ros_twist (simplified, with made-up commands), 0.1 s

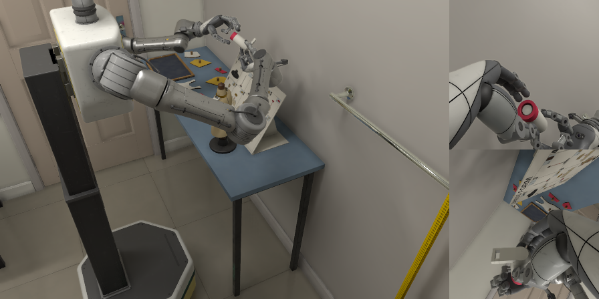R 663 127 1205, 2 86 52, -1 52 -86, 29, tips 15 27 134, 26 72 136, 7 71 135, -11 47 60. L 629 187 1241, 40 -85 -34, -69 -4 -72, 48, tips 13 -19 134, 25 -83 136, 7 -83 135, -11 -44 70. Base. Camera -63 -1204 1916, 32 70 -64, 90 -43 -1

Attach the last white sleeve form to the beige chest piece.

right_twist: {linear: {x: 0.000, y: 0.000, z: 0.000}, angular: {x: 0.00, y: 0.00, z: 0.00}}
right_gripper: {position: 0.014}
right_thumb: {thumb_x: 0.000, thumb_y: 0.000, thumb_z: 0.000}
right_index: {index_x: 0.000, index_y: 0.000, index_z: 0.000}
right_middle: {middle_x: 0.000, middle_y: 0.000, middle_z: 0.000}
right_ring: {ring_x: 0.000, ring_y: 0.000, ring_z: 0.000}
left_twist: {linear: {x: -0.021, y: 0.058, z: 0.019}, angular: {x: 0.00, y: 0.00, z: 0.00}}
left_gripper: {position: 0.048}
left_thumb: {thumb_x: 0.000, thumb_y: 0.000, thumb_z: 0.000}
left_index: {index_x: 0.000, index_y: 0.000, index_z: 0.000}
left_middle: {middle_x: 0.000, middle_y: 0.000, middle_z: 0.000}
left_ring: {ring_x: 0.000, ring_y: 0.000, ring_z: 0.000}
cmd_vel: {linear: {x: 0.000, y: 0.000}, angular: {z: 0.00}}
